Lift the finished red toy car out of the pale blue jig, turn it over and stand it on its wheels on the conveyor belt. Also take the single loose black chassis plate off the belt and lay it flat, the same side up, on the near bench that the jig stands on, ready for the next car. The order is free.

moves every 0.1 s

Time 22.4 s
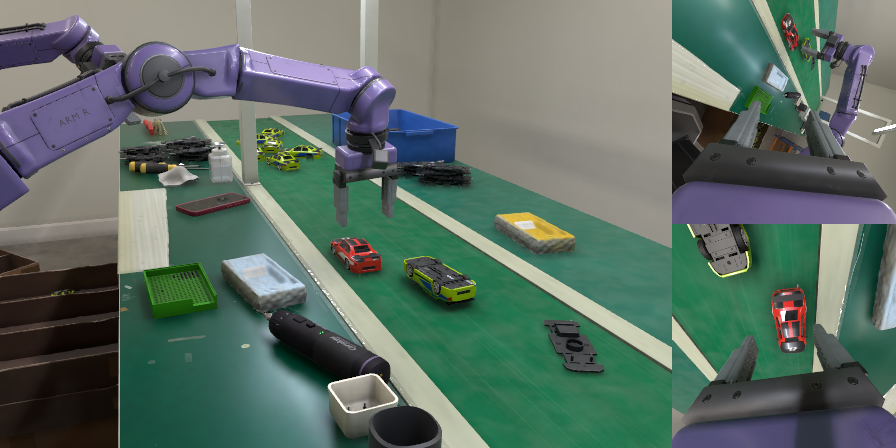C518 R512583509502599513409507460078e437519464 L406539544568555452545416469064e289522548

R533497455487485485500
R533499455487485484500
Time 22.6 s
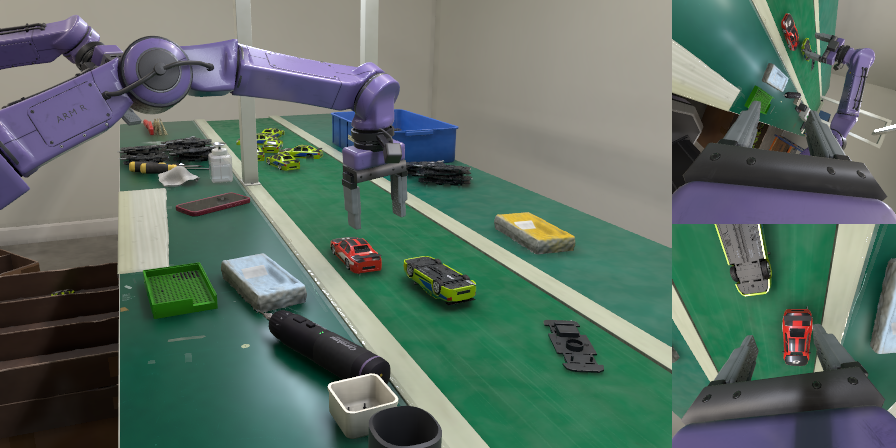C518 R517582503509599507413511452078e437518464 L406539544568555452545416469064e289522548

R533500455487485484500
R534499455488485483512
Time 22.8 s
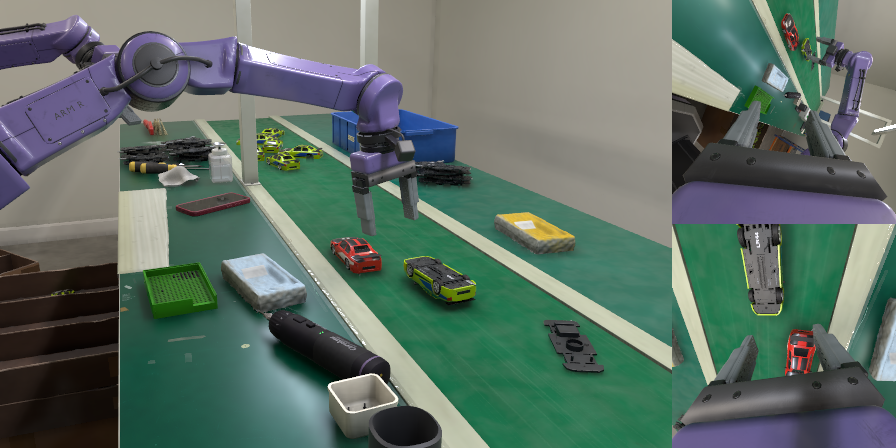C518 R523582495517599501418515444078e436516464 L406539544568555452545416469064e289522548

R534499455488485483500
R534499455487485483500
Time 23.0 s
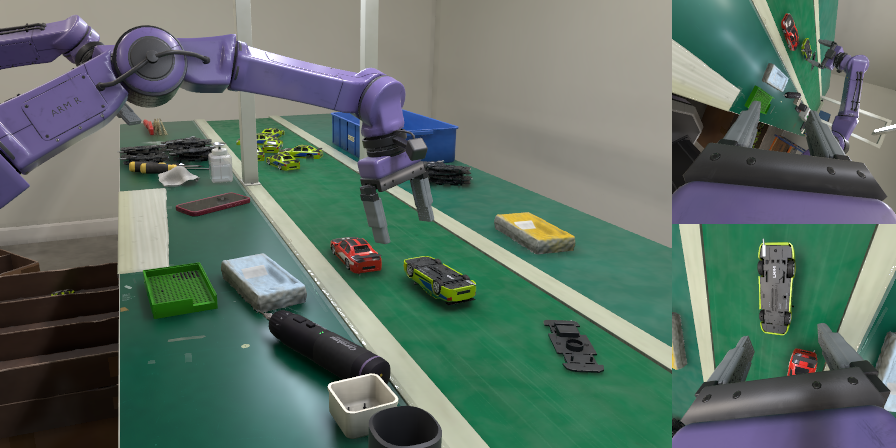C518 R528582488526596496424518437090e436515463 L406539544568555452545416469064e289522548

R534499456487485484500
R534499456487485484500e498497499
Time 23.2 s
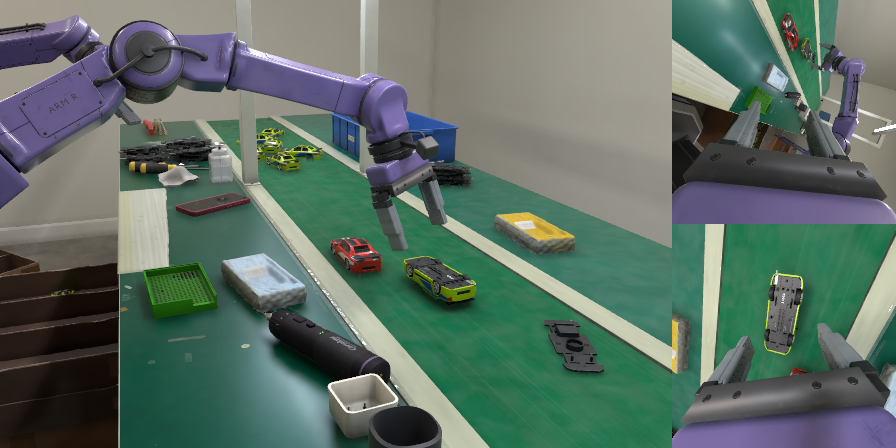C518 R533582481535593492432520430090e435513462 L406539544568555452545416469064e289522548

R534499456487485484500
R534499456487485483500
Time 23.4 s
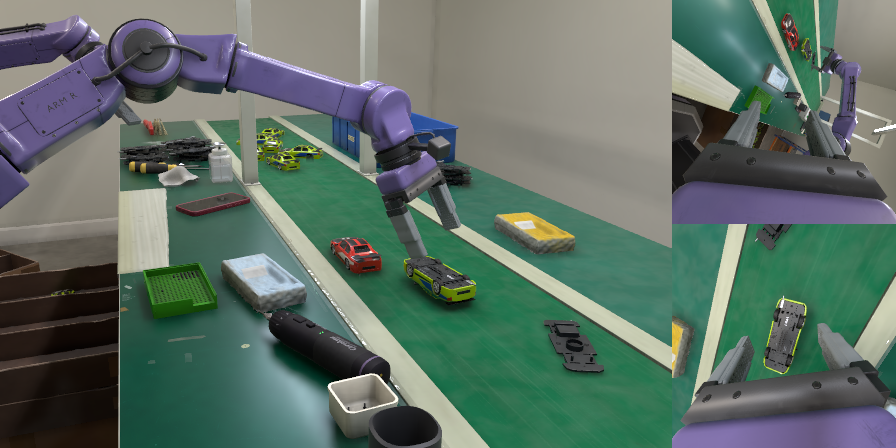C518 R539582474543589489439520423090e435513462 L406539544568555452545416469064e289522548

R533500457488485483500
R533501457488485483500
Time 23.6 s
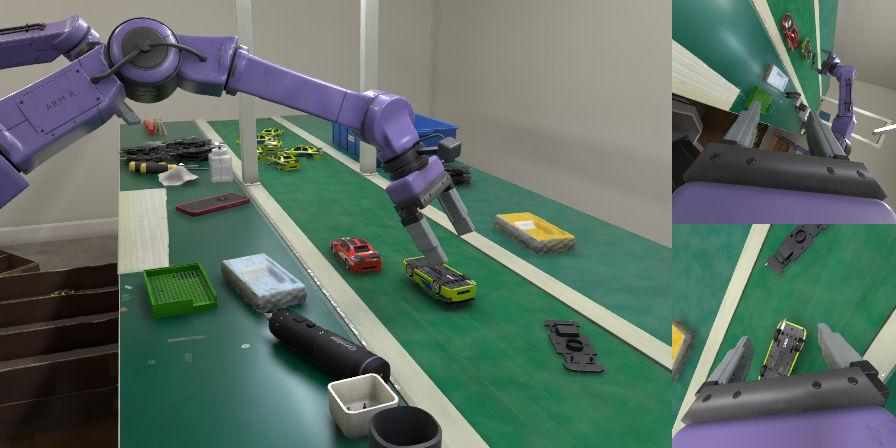C518 R544582468552584487448519417090e436513461 L406539544568555452545416469064e289522548

R533502457488485484500
R533504457488485484500
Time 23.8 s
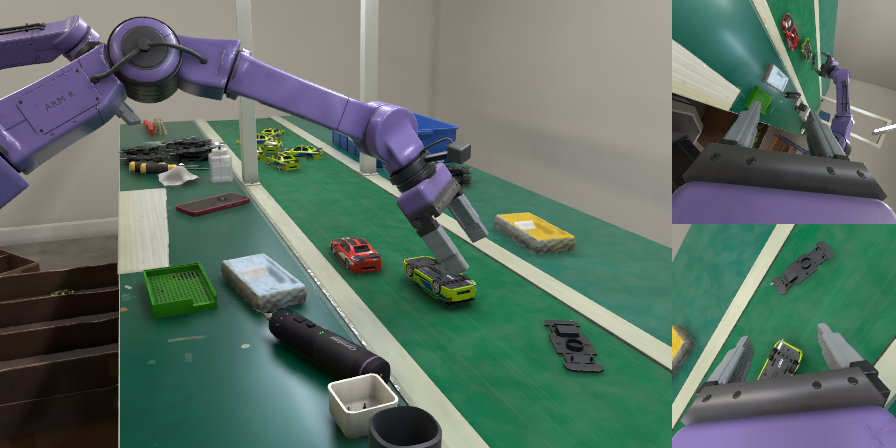C518 R549582461560579486457518412090e437513459 L406539544568555452545416469064e289522548

R533506458488485483500
R533509458488485483500
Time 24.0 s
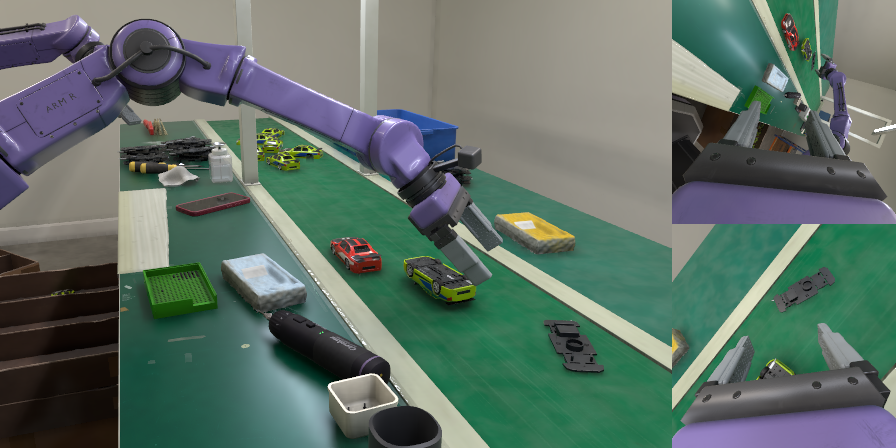C518 R555583454568572487465515407090e439514456 L406539544568555452545416469064e289522548

R533511459488485483500
R532513459488485484500
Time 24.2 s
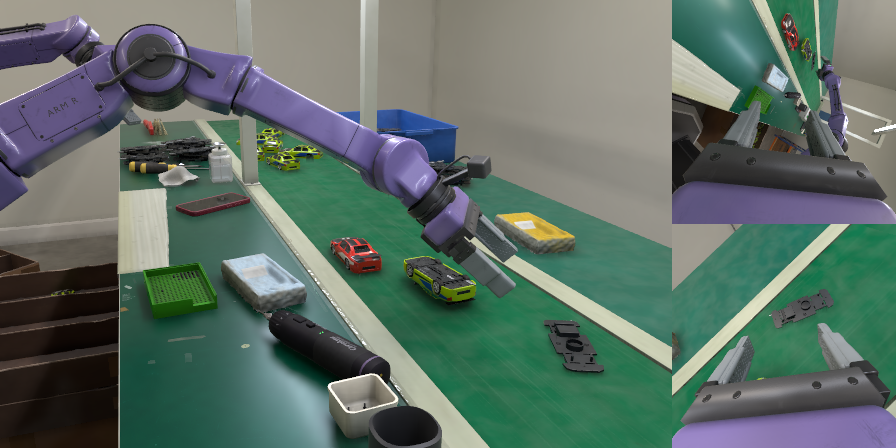C518 R560584448575565488475512404090e441515453 L406539544568555452545416469064e289522548

R531513461488486484500
R528512464489487485500
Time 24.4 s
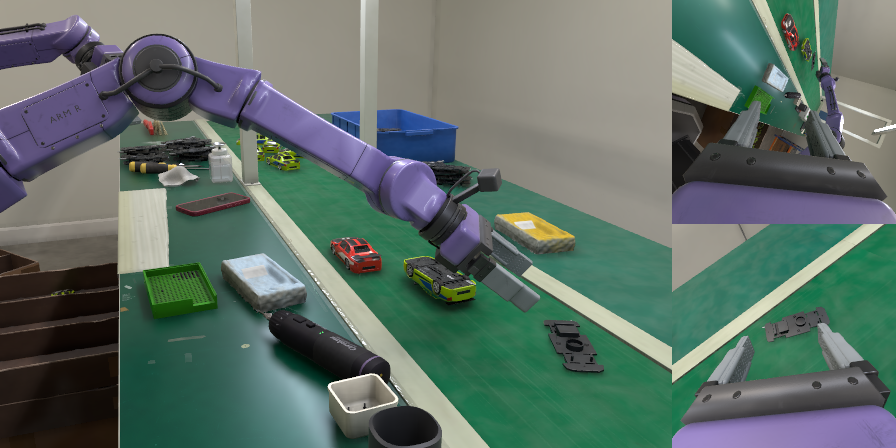C518 R565586441581558490483507402090e444518449 L406539544568555452545416469064e289522548

R522510471491490488500
R516508479494492491500
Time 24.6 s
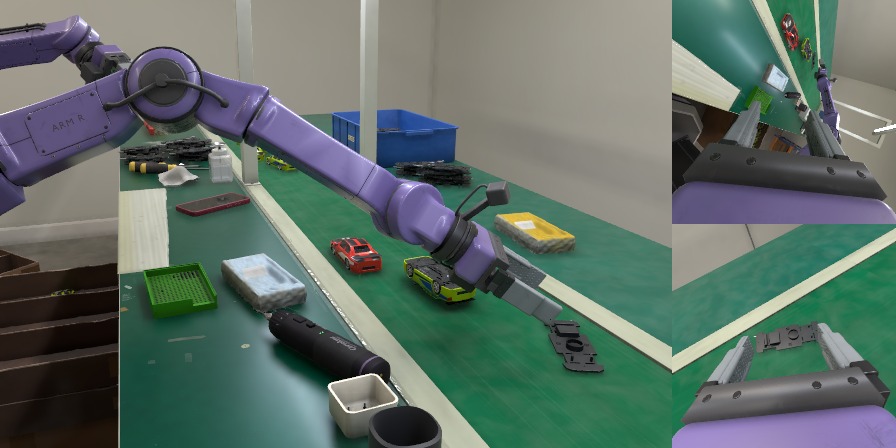C518 R569588436586551492490502401090e447522445 L406539544568555452545416469064e289522548

hold
R504502495
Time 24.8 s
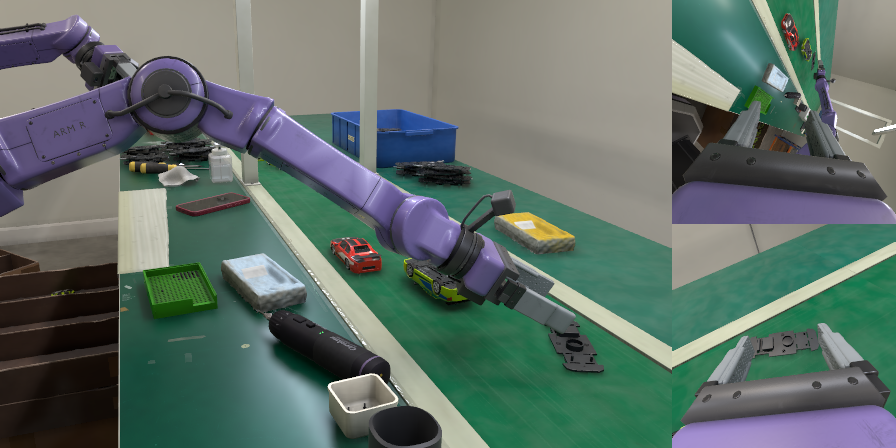C518 R571589433588548494493500400090e449524442 L406539544568555452545416469064e289522548

hold
hold
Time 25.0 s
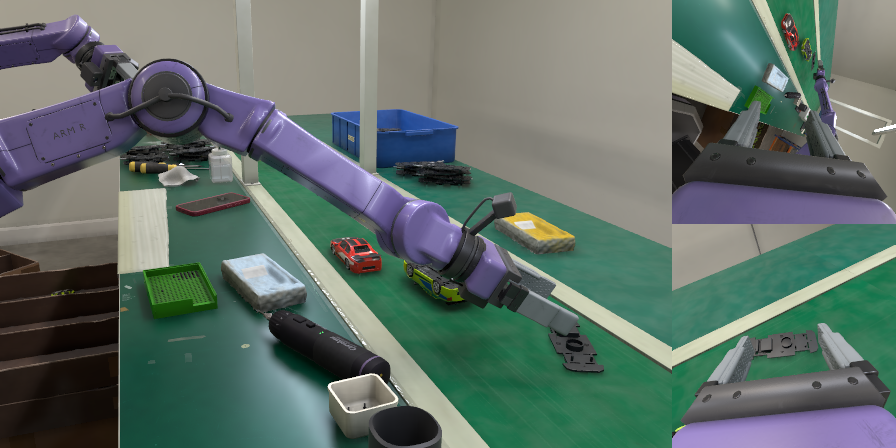C518 R571589433588547495494500400090e449524441 L406539544568555452545416469064e289522548

hold
R507507500500500500460
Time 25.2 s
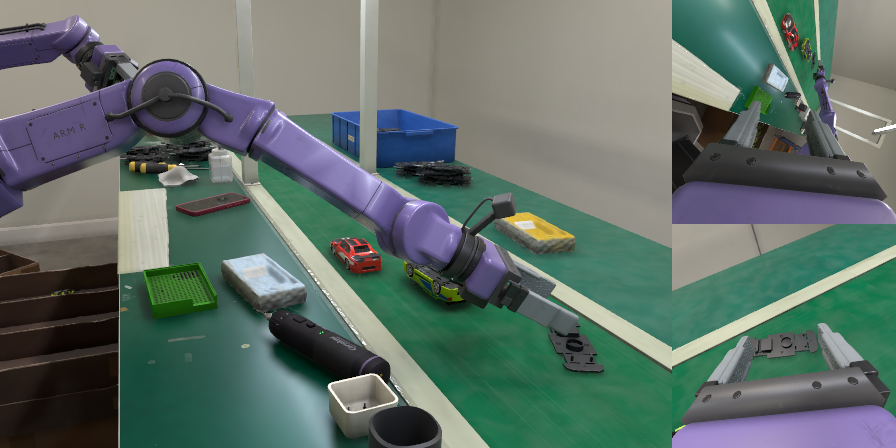C518 R571590433588547495494500400090e449524441 L406539544568555452545416469064e289522548

R514515500500500501460
R519524500500500502460
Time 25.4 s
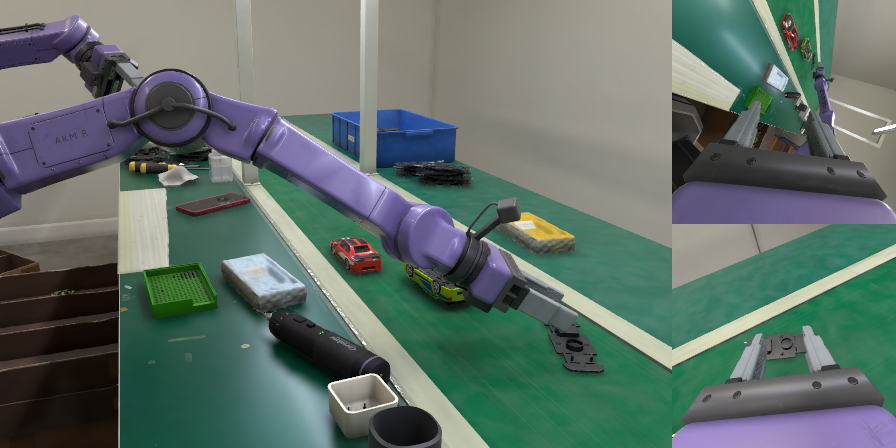C518 R574592433588547495494500400050e450527441 L406539544568555452545416469064e289522548

R520529500500500502477
R516526499
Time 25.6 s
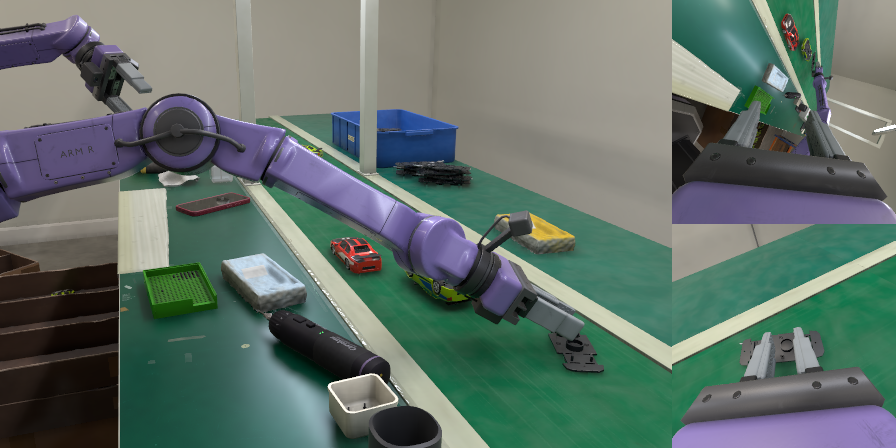C518 R577597433587549495494500400028e452534439 L406539544568555452545416469064e289522548

R510520499500500500500
R505512499
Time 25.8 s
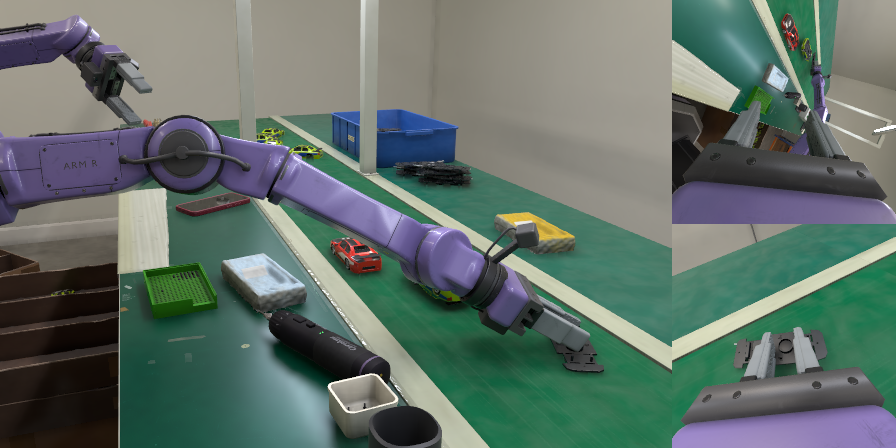C518 R579600433587549494494500400028e453540437 L406539544568555452545416469064e289522548

hold
hold
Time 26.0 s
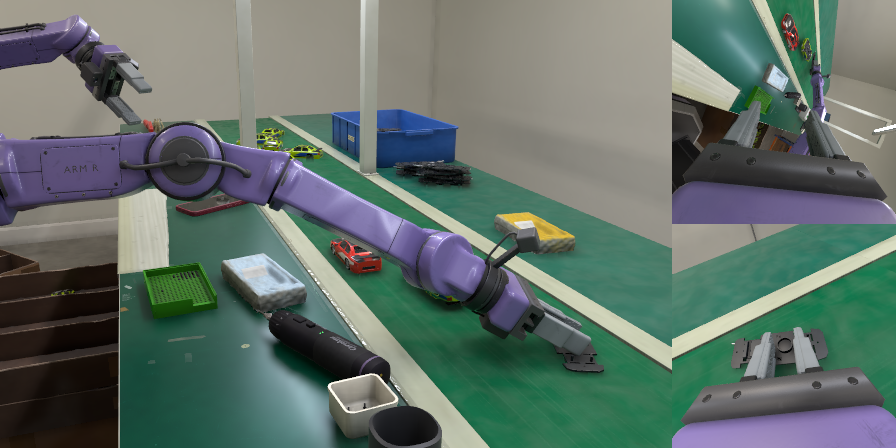C518 R579601433587549495494500400028e453542437 L406539544568555452545416469064e289522548

R500500500500500500472
hold
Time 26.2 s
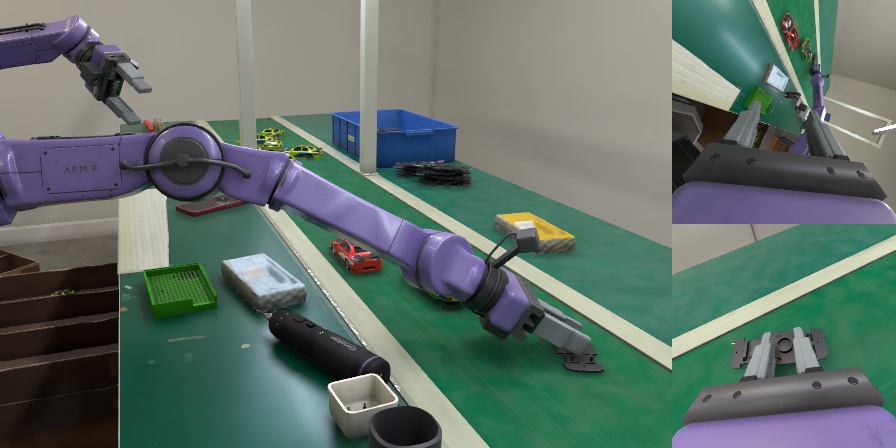C518 R579601433587549495494500400020e453542437 L406539544568555452545416469064e289522548

hold
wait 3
R499494500
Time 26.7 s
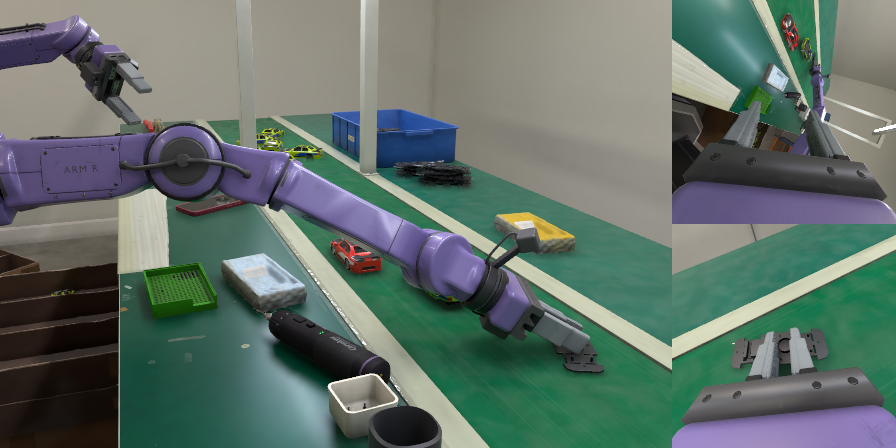C518 R579601433587549495494500400020e453542437 L406539544568555452545416469064e289522548

R498486500
R496471501
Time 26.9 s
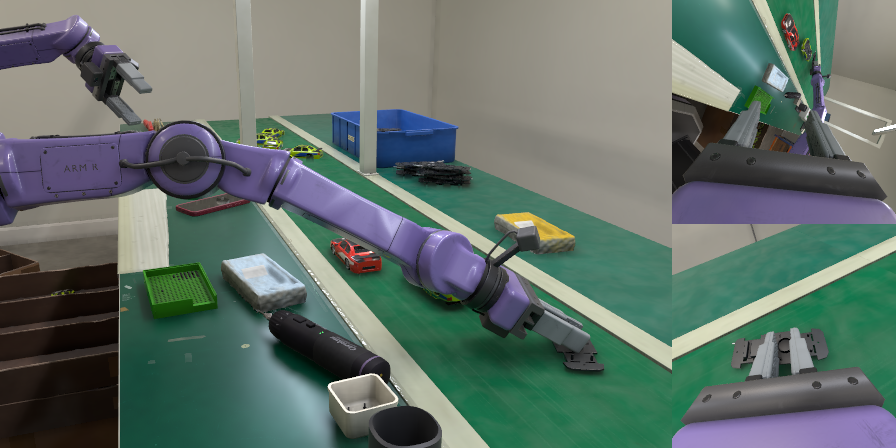C518 R579600433587549495494500400020e453541437 L406539544568555452545416469064e289522548

R493458501
R484447498500503500500
